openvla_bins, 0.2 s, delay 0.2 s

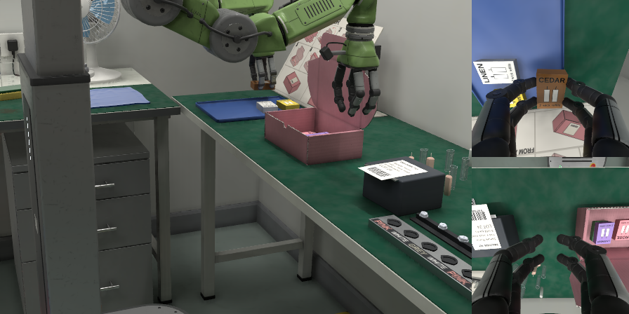R 259 -110 1473, -2 95 33, -39 -31 87, 21, tips 19 -19 147, 18 18 146, -18 18 147, -18 -18 146. L 86 -235 2110, 8 90 43, -26 -39 88, 40, tips 19 29 146, 18 -27 145, -18 -28 146, -18 28 146. Base. Camera 1281, 2 -95 -32

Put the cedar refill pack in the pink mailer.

128 128 128 128 128 128 43 128 128 128 128 128 128 128 128 128 128 128 128 129 127 126 128 128 128 50 128 128 128 128 128 128 128 128 128 128 128 128 128 128 128
